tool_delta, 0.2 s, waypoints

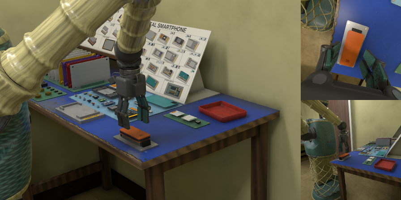R -87 568 1489, 0 100 0, 80 0 60, 63. Base. Camera 645, -2 32 95, 100 6 0

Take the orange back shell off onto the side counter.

R500500516500500500468 B500500500
